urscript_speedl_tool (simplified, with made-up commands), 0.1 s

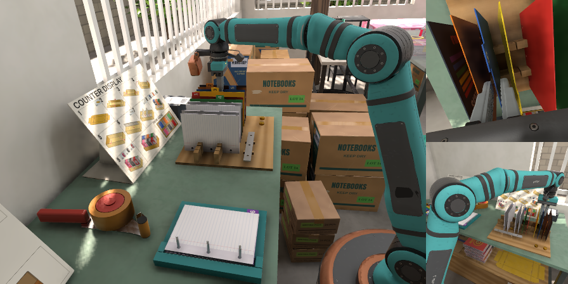R 10 393 1080, 0 100 -2, -20 -2 -98, 13. Base. Camera 1369, -3 51 86, 100 5 0

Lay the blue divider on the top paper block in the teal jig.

speedl(in_tool([0.001, -0.002, 0.011, 0.00, 0.00, 0.00]), a=5)
rq_move(226)
set_base([0.000, 0.000, 0.00])
